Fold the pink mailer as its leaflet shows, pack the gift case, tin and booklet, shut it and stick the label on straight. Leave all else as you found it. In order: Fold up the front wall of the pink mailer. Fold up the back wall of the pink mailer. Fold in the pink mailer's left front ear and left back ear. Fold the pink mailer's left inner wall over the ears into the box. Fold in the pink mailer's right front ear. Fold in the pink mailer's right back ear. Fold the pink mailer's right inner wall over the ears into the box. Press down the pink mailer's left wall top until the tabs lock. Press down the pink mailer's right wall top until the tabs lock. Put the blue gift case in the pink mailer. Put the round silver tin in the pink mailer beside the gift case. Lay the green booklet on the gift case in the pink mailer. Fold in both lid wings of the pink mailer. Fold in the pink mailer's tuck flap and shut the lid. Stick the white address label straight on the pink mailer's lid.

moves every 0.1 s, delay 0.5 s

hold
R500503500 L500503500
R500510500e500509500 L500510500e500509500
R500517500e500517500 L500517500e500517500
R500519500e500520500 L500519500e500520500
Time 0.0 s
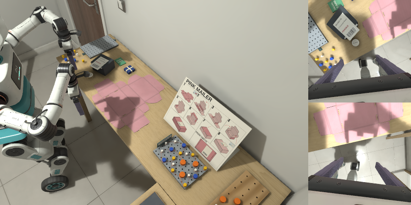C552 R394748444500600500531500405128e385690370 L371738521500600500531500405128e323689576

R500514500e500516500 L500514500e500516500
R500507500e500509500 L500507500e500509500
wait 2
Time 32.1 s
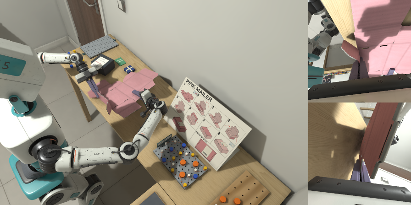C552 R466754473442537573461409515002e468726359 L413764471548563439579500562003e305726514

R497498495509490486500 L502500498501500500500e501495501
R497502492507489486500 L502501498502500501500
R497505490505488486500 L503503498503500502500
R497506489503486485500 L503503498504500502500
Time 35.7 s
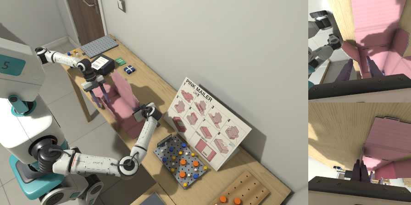C552 R466772455454565561422504438002e468729344 L419773463532586461578499563053e327719515

L513499538500488501533
L525500537501490502500
L528501532501494501500e524501504
L521501519501502501500e526499504
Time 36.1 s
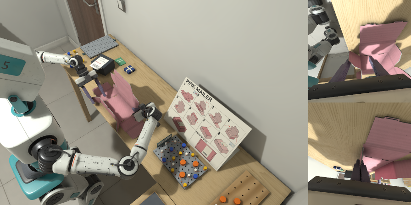C552 R466772455454565561422504438002e468729344 L410771473545575451574499568074e305722515

L513502505500510500500
L507503498499514498500
L504503495498514498490
L501502491499509499500
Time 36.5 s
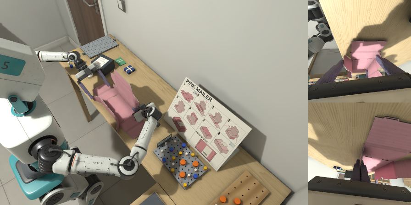C552 R467772455454565561422504438002e468729344 L413771488554571456563500578128e302723514

L498502489500504499500
L498501492
L499501498
hold
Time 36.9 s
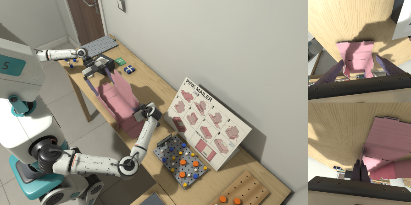C552 R467772455454565561422504438002e468729344 L420771492549571449572500569128e313724515

L500500500500500500490
L500500500500500500490
L500500500500500501490
L500500500500500501490
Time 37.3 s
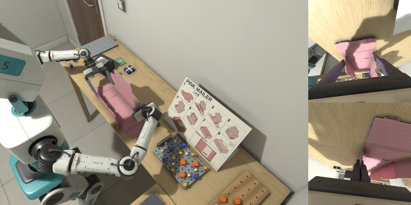C552 R467772455454565561422504438002e468729344 L420772489545569444578500563118e315725515

L500500500500500500490
L500500500500500500490
L500501500500500500490
L501501500500500500490
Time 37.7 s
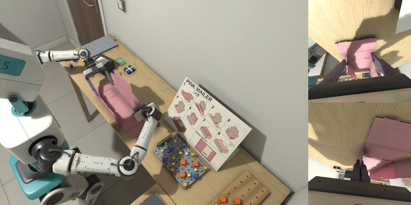C552 R467772455454565561422504438002e468729344 L420772489545569444578499563108e315725515

L500500500500500500496
hold
L501500499499500500490
L503502496498500499490
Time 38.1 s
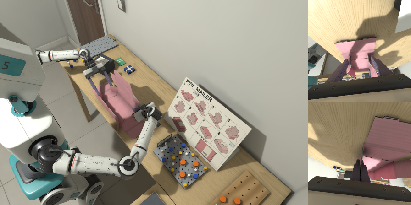C552 R467772455454565561422504437002e468729344 L419772489545570444578500563089e315725515

L505503492498500498490
L509505487497501497500
L513505484497500497500
L517504480498500498500
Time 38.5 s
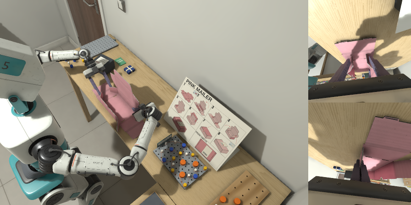C552 R467772455454565561422504437002e468729344 L419772489545570444578500563076e315725515

L519502477
L516501480499500500500
L512500485499500500532
L507500492
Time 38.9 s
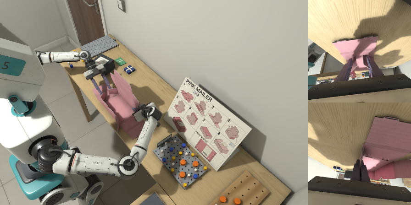C552 R467772455454565561422504437002e468729344 L422773485547567442578500562056e316727515

hold
hold
L500501501
hold
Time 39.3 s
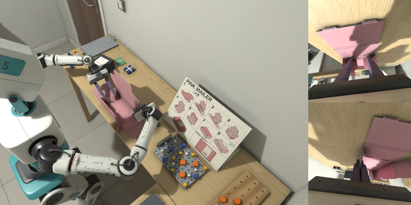C552 R467773454454565560422504437002e468729345 L429774477548565440578500563056e321730514

hold
hold
hold
hold
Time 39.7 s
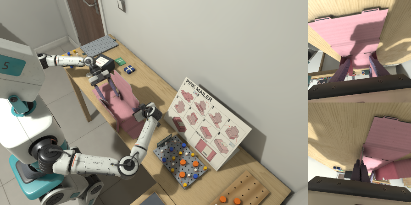C552 R467773454454565560422504437002e468729345 L430774475548564440578500562088e323730513

L500501501500500500490
L499501501500500500490
L499500501500500500490
L499500502500500500490
L497499504500500500490
L487497516500500500490
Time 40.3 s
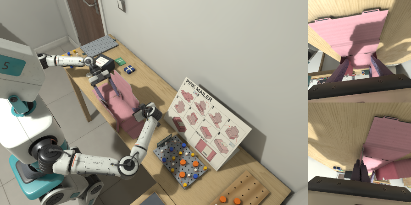C552 R467773454454565560422504437002e468729345 L430774475548564440578500562088e323730513

L478492528500500500460
L474482533500500500460
L474474531500500500460
L475470530500500500460
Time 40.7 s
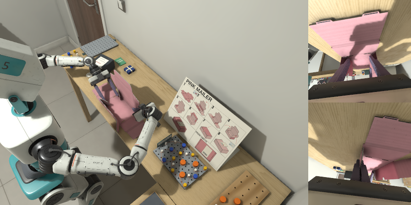C552 R467773454454565560422504437002e468729345 L430774475548564440578500562077e322730514

L476472528500500501460e485483502
L481477522500500501474
L488485516
L494493508
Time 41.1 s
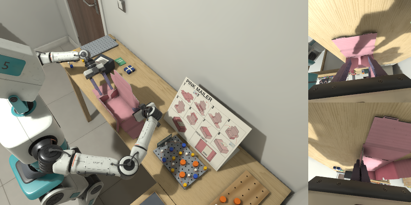C552 R467773454454565560422504437002e468729345 L420768487548564440578500563067e315728514

hold
hold
hold
hold
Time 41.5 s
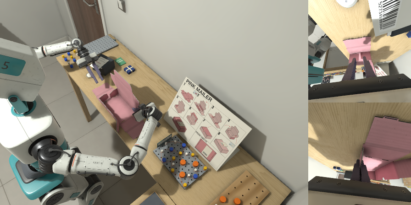C552 R467773454455565560422504437002e468729345 L411757498548564441578500563026e307721515

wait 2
L500499501502503498500
L499498502505505495500
L499496503507508493500
L498496504509511492500
L498495504510512491500
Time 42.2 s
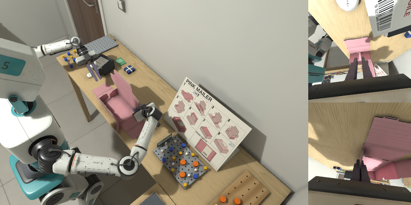C552 R467773454454565560422504437002e468729345 L410756499548564440578500563016e307721515

L498495504510511491500
L497495504510511491500
L497495504509512492500
L498495503509512492500
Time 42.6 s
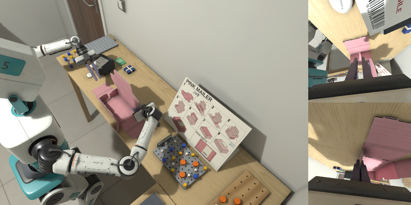C552 R467773454455565560422504437002e468729345 L409755500548565441582491556016e307720515

L498495503510512491497
L498495504510512491500
L498495504509512492500
L498496504509512492500
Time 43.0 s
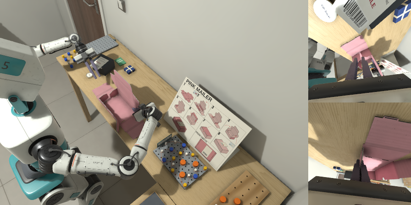C552 R467773454454565560422504437002e468729345 L408752502546568443588469536016e307720515

L498496504509513492500
L498495504509513492500
L498495504509512492500
R500502500500501501500 L497495504509512492500
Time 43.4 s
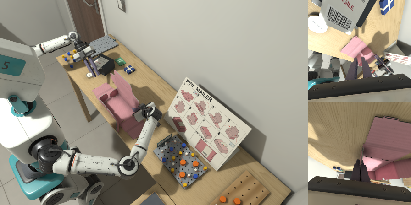C552 R467773454454565560422504437002e468729345 L407750503545570445588455516016e307720515

R501499499503500503500 L497495504509513492500
R501494498508500506500 L498496503509513492500
R502490498511500509500 L498496503509513492500
R503489497512500510500 L498495503509513493500
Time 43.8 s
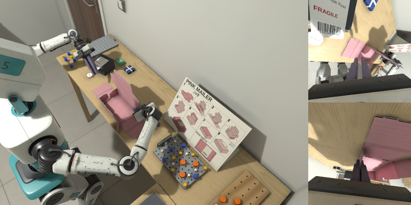C552 R467773454454565560422504437002e468729345 L406748505544572446582444492013e309719516

R504490497511501509500 L498495504509513493500
R503493497509501507500 L498495504509513492500
R502495498507500505500 L498498503508512493500
L499518501505507496500e494503499
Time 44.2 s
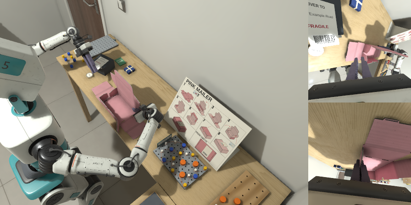C552 R467772454452560564422504437002e468730343 L405746507543574447571437469013e309719516

L502536497
L511530486
R499502501499500499500 L520513476499500500513
R498506503494500495500 L517505480
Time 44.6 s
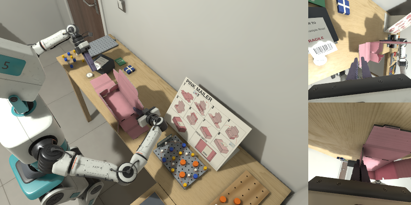C552 R468767452445543572421503438002e466736340 L404744508541576449554435447013e311718516

R497510505489500491500 L508505490499500499527
R496511505488500489500 L508508490
R496510504488500490500 L513510484500500500531
R498507503492500493500 L521506475502500502500
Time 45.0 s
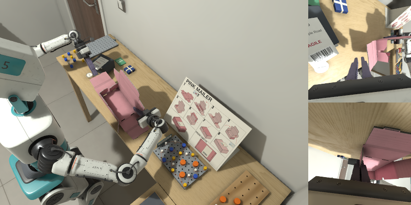C552 R468767452444540573421504438002e466736340 L405754506541576450548436441013e310721515

R499504502496500496500 L527502468504500503500
R500502501499500498500 L529507465506500504500
L526513467505499504483
L520512476504499503500
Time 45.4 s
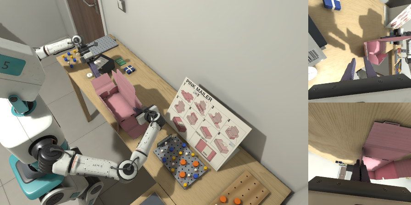C552 R467770454450556566422504438002e467732342 L411757499541576449547434441040e312723515

L513510484504500504484
R499500501 L508508490507500506500e521491497
L503510496511500509500e522485497
L500511499513501511500e525486495
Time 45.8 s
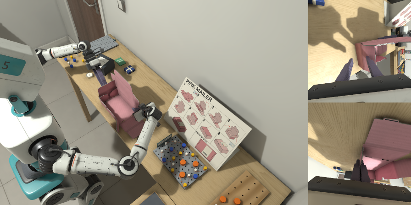C552 R467772454455565560422504437002e468729344 L422759486538580453550440438052e323724515

L498513502514500512494
L499514501513500511500
L499514501513500511493
L499513501513500511500
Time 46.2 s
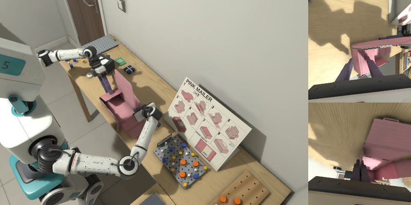C552 R467772454454565560422503437002e468729344 L428764478532586460554449433052e333722513

L499514501513500511493
L499514501512500511500
L499512501510500509490
L497505503505500504490
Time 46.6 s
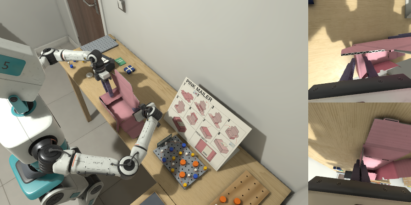C552 R467772454454565560422503437002e468729345 L428768478518596478560472425032e344717510

L497498503501500500492
L496496504499500500500
L497495504
hold
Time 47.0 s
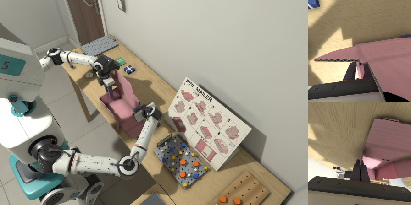C552 R467772454454565560422503437002e468729345 L428772478501600499563498422024e357712504

L499498502
L499499501501499501497
hold
hold
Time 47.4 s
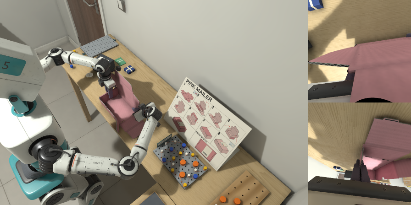C552 R466772455454565561422504437002e468729344 L427772480498600503563503422015e358711504

hold
hold
R501502499498500498522
hold
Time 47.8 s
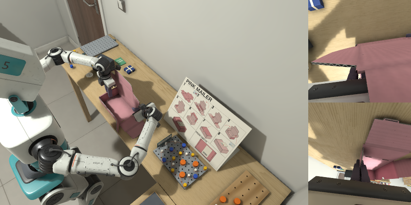C552 R466772455454564561422504437002e468729344 L427771480498600502563503422009e357711504

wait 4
R502496497
R506490491e502492494
R512482484e502489489
R517476478e501488485
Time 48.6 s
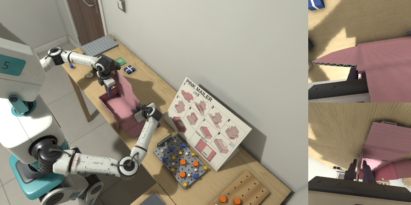C552 R467773454454565561422504437024e468729344 L426771480498600502563503422009e357711504

R520472474
R521469473
R515473473500500501496
R505480472501500503500
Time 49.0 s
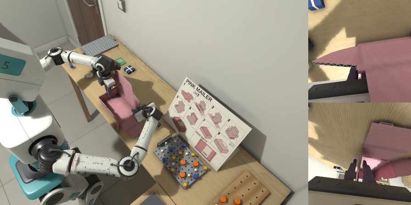C552 R469770451455566560422504437024e469726341 L426771480498600502563503422009e357711504

R490488476501499504489
R475495484502499505500
R465498497502500505495
R461499512502500504500
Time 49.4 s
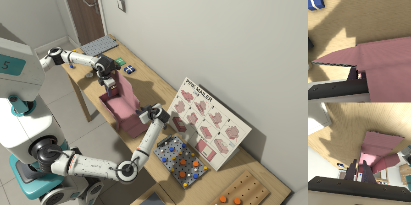C552 R477757440455565561422504438024e469721334 L426771480498600502563503422009e357711504

R459498521503499503493
R458499522503499503500
R462499522503502503500e501500503
R467500522503506502500e500501500
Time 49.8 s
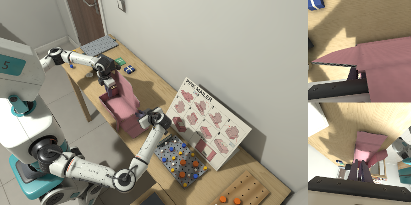C552 R471752431451561562422501437007e466721324 L426771480498600502563503422009e357711504

R471501523503510501500e500500501
R474502525503514501500e500499501
R476501526503516501500
R476501525503516501500
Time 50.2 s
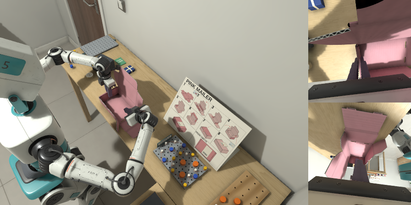C552 R455752439448557564422500437000e466723325 L426771480498600502563503423009e357711504

R476501525504515502500
R475502524505513503500
R475503525505510503500e501520525
R473506528503506502500e498530535
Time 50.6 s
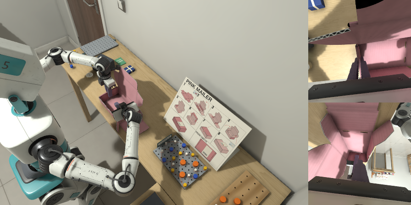C552 R441752450457553573414501449000e467722326 L426771480498600502563503423009e357711504

R475509528
R481508522
R488505513
R496503505
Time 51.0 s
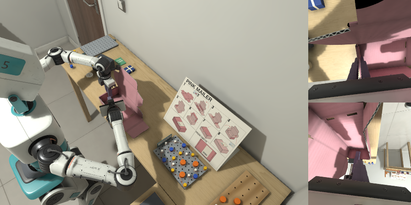C552 R429753462474547585404501471000e468725335 L426771480498600502563503423009e357711504

R500501501
hold
hold
R500503500
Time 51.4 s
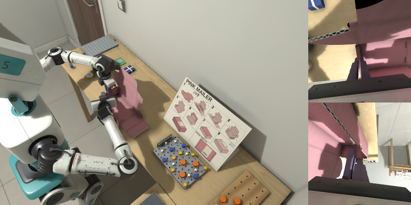C552 R419756472477545586403500474000e467733346 L426771480498600502563503423009e357711504

R499507500
R499511501 L500504500
R500516500 L500506500
R501520499 L500508501
R501524499 L500510500
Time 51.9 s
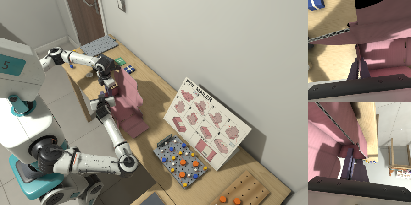C552 R418757474477545586403500474000e466735348 L426771480498600502563503423009e357711504

R501525499 L500511500
L500510500501501501504
L500504500
L500498500501500501500
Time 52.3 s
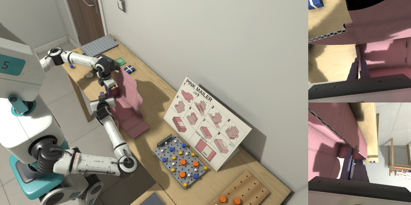C552 R417759474477543587404501474000e466737348 L426772480499600502563502422009e357712504

L500497500
hold
L500500501501500501497
hold
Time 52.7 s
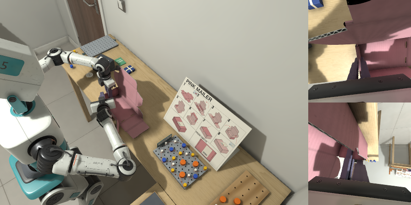C552 R418759474477540589404502474000e465739347 L426772480499600502563502422009e357712504

hold
hold
hold
hold
